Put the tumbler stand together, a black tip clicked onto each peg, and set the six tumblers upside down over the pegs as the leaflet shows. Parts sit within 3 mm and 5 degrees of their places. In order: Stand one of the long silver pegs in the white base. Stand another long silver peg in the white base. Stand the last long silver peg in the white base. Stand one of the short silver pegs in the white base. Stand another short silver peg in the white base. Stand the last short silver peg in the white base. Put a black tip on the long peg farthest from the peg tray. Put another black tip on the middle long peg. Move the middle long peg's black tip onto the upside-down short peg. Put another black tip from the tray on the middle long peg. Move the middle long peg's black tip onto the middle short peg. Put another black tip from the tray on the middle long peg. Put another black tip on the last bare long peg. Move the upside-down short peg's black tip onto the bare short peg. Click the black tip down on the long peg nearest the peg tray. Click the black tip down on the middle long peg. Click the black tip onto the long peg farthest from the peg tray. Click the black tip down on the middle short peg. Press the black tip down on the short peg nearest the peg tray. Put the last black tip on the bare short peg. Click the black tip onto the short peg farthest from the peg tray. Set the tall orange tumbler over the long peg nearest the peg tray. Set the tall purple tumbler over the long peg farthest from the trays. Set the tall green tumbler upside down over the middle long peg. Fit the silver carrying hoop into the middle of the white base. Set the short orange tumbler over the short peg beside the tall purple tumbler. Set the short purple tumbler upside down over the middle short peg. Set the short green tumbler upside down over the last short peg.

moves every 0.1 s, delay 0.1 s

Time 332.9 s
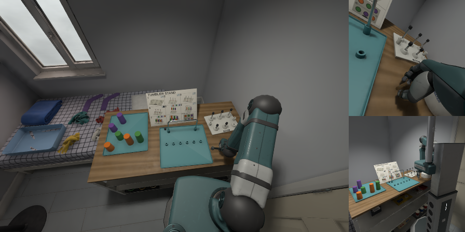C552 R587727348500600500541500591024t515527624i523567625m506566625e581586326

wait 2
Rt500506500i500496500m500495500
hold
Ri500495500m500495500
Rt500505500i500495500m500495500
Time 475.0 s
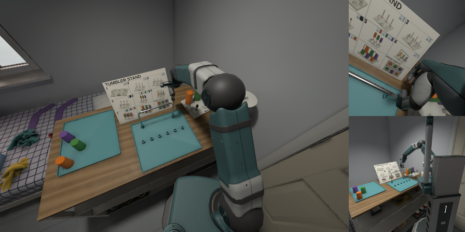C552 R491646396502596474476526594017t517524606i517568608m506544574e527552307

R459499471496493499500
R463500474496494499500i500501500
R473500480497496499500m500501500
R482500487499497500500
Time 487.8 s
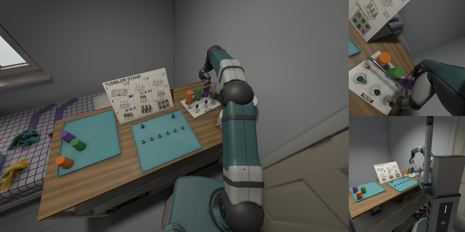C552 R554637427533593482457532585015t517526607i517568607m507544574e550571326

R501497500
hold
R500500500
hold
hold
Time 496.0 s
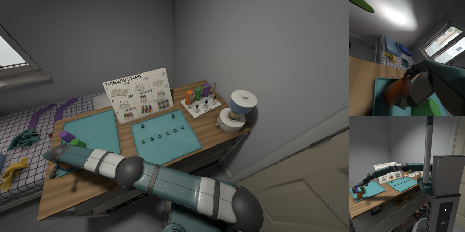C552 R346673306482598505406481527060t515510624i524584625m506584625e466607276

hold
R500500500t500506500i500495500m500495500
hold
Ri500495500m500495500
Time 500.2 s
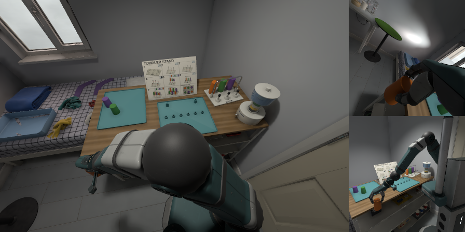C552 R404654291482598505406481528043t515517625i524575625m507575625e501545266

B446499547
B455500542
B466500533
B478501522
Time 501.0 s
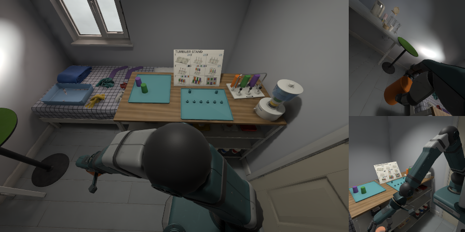C552 R404654292482598505406481528043t515517625i524575625m507575625e501545267

hold
R500499500
hold
hold
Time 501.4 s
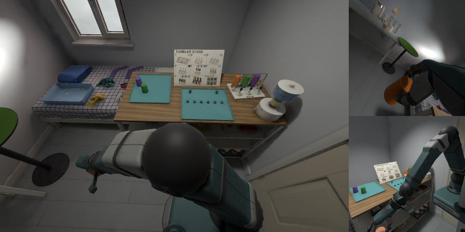C552 R404654292482598505406481528043t515517625i524575625m507575625e501545266

hold
Rt502512498i499495499m500496499 B502500502
B511500511
B524500523
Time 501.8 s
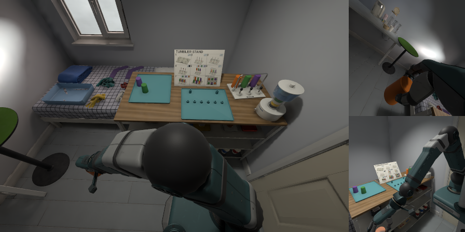C552 R404654292482598505406481528043t516517625i524575625m507575625e501545267

R500500501 B537501535
B547502546
B555503555
R500500499 B561503559
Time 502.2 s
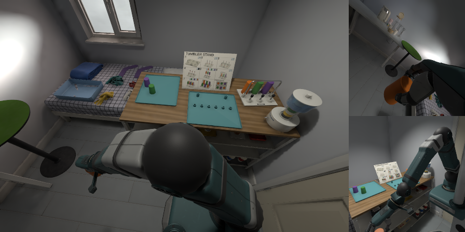C552 R404654292482598505406481528043t516517625i524576625m507575625e501545267

B565503562
B564503563
B561503561
B554503554
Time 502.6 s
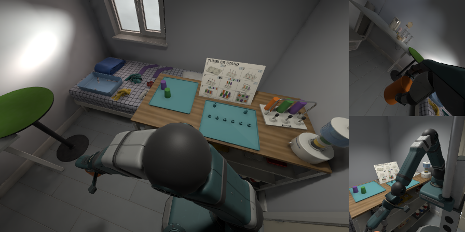C552 R404654291482598505406481528043t517517625i524576625m507575625e501545266

Rt500511498 B545502546
B535501534
R500500500 B522501521
B510501510
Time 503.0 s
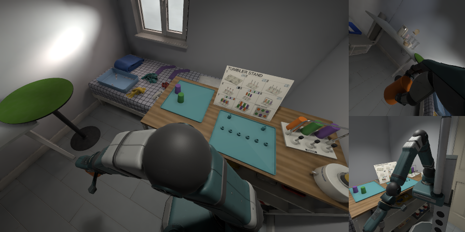C552 R404654291482598505406481528043t516517624i524576625m507575625e501545266

R500499500
hold
hold
R501500500
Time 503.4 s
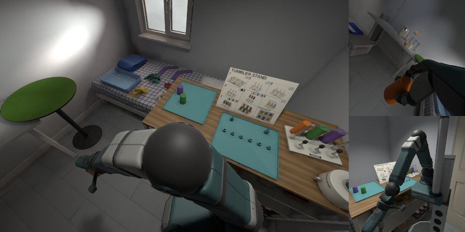C552 R404654292482598505406481528043t516517624i524576625m507575625e501545267

hold
hold
hold
hold
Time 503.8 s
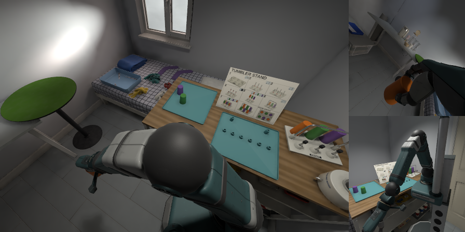C552 R404654292482598505406481528043t516517624i524576625m507575625e501545266

R506492505500501500500t499511498 B500500500
R514483511500503500500
R523472517500505500500
R529467522500506500500
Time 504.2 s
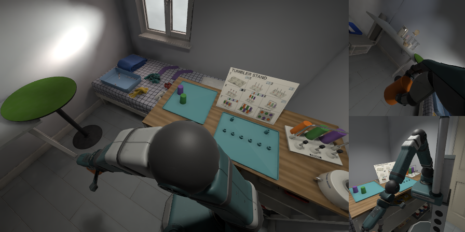C552 R408649295482598506407481531043t515517624i524576625m507575625e508541266

R534466525500507500500
R538469527500508500500
R541473527500508499500
R544478527500509499500
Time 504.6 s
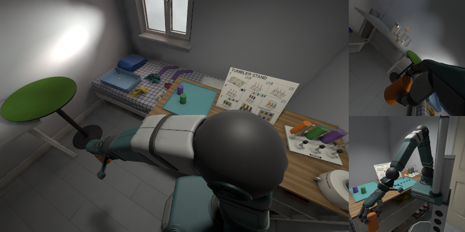C552 R420637304482598507410480540043t515517624i524575625m507575625e520535265

R547485528500510499500
R549492528500510499500
R550499527500511500500
R551506526500512500500
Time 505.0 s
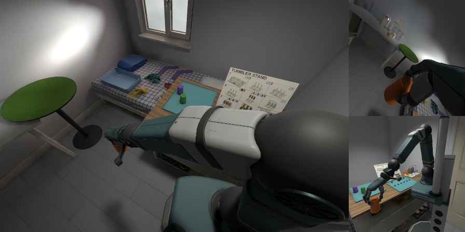C552 R439630314484598510416481552043t515517624i524575625m507575625e534531261

R552512525500512499500
R551516525500512499500
R550518525500512499500t502511498
R549517526501513499500
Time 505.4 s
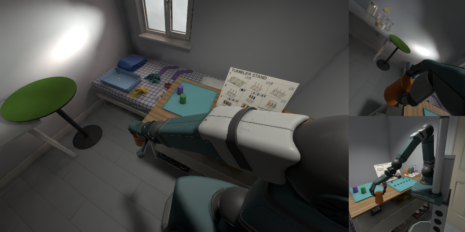C552 R460634324485598512427481565043t515517624i524575625m507575625e541530258

R549514529501514499500
R549509532500515499500
R549503533500515499500
R549497533501515499500
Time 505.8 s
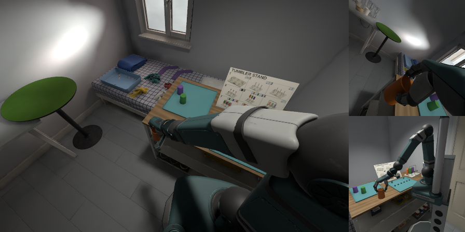C552 R482640336488598515443481580043t516517624i524576625m507575625e543530259

R550491531501515499500
R551488529500515499500
R553485524500515499500
R554484519501515499500
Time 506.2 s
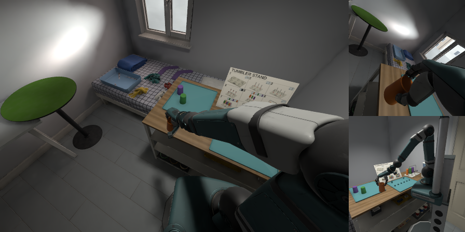C552 R499637347492598517459481589043t516517624i524576625m507575625e546529257

R556484514501515499500
R558485509500515499500
R558486505500515499500
R558487502500515499500
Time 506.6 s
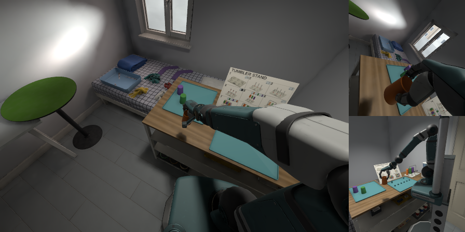C552 R521630353495598518478481596043t516517624i524576625m507575625e549529249

R559488500500516499500
R560490498500516499500
R560492496500516499500
R559493494500516499500
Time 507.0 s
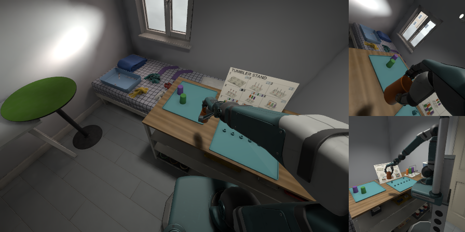C552 R544625353499598519500481598043t516517624i524576625m507575625e548530241

R560495493500517499500
R560497492500517499500
R560501491500516499500
R559505490500516499500
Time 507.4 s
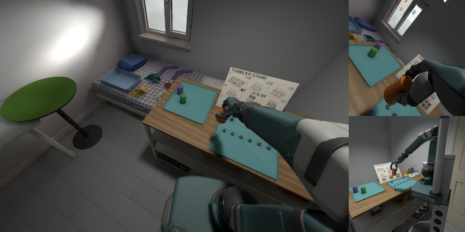C552 R570623350504598518526481595043t516517624i524576625m507575625e545530240

R559511489500516499500
R556516489500515499500
R552525489500513499500
R548533488500512499500
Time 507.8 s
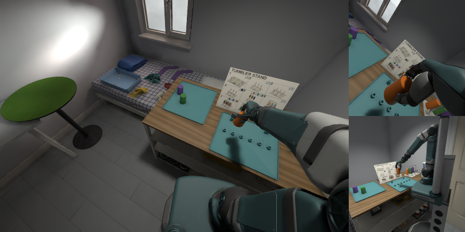C552 R590627346508598517544481588043t516517624i524576625m507575625e545529246

R545537488499511499500
R544538487500511499500
R545535486500511499500
R547530485500511499500
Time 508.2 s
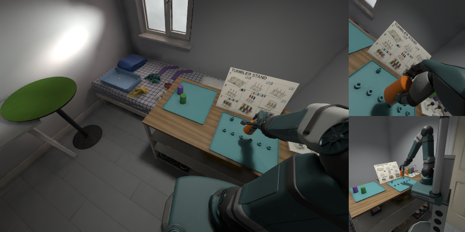C552 R608642342511598515558481580043t516517624i524576625m507575625e555530261

R551524483500512499500
R553518482500512499500
R554511482500512499500
R556506481500512499500
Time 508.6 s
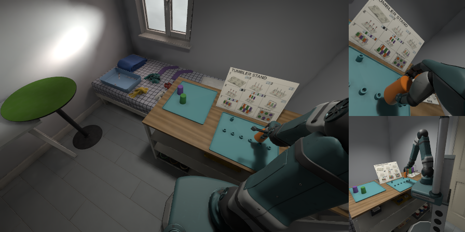C552 R630653335514598513572481567043t516517624i524576625m507575625e570535272

R556502481500511500500
R556499481500511500500
R556497481500510499500t500511499
R556495482500509499500
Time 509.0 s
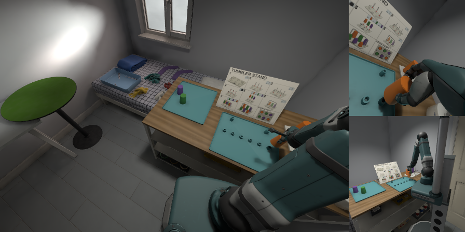C552 R650654329515598511581481556043t516517624i524576625m507575625e578537273

R553494483500508499500
R549493483500507499500
R538494486500506500500
R525496490500504500500
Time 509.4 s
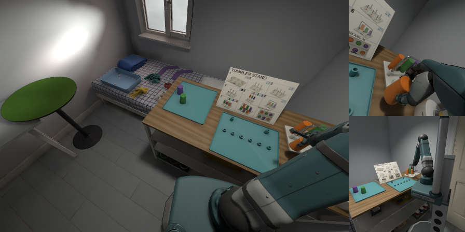C552 R672651323517598509587481546043t515517624i524576625m507575625e586541273

R514497494
R508498497
hold
hold
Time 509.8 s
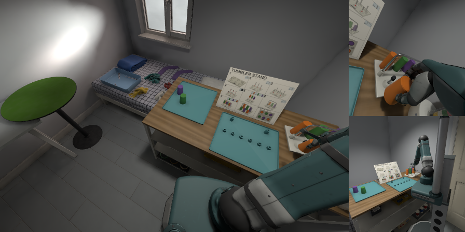C552 R679650320517598508588481543043t515517624i524576625m507575625e589543272

hold
R511499498500501500500
R523498498500502500500
R537498497500503500500
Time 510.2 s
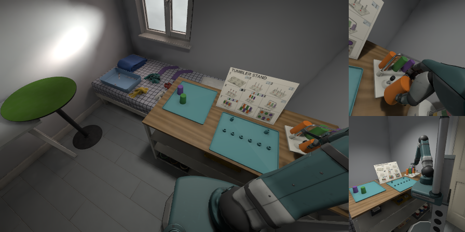C552 R681650320517598508589481542043t515517624i524576625m507575625e591543272

R547497496500504500500
R552497495500505499500
R554498494500505499500
R554499494500504499500
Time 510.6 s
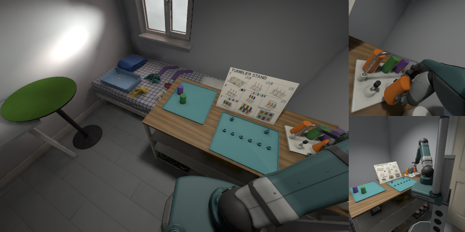C552 R699649318517598507591481537043t515517624i524576625m507575625e600550273

R554501494500504499500
R551504496500504499500
R547506496500503499500
R535506498500502499500
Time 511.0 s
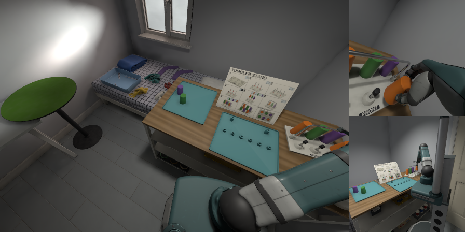C552 R724650316517598506593482532043t515517624i524576625m507575625e616567275

R523505499
R512503499
R506502499
R503501500
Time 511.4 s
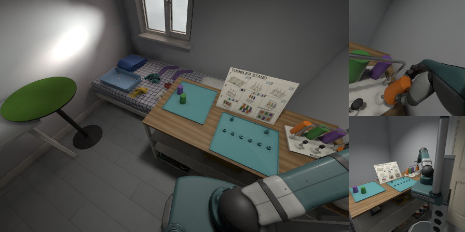C552 R733652316518598505593482531043t515517624i524576625m507575625e619574275

hold
hold
hold
R501504505
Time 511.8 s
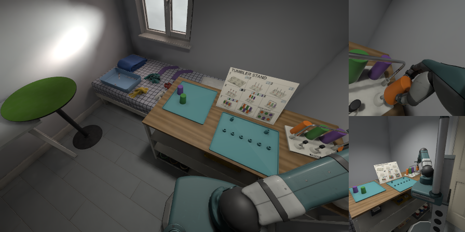C552 R734652316518598505593481531043t515517624i524576625m507575625e620575275

R502510510500499499500
R501521508
R500529503
R500529500500500500500
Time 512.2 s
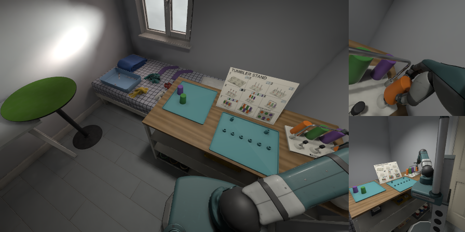C552 R734660318519598506593480532043t515517624i524576625m507575625e622580277

R500523500
R499518500
R499514500
R500510500
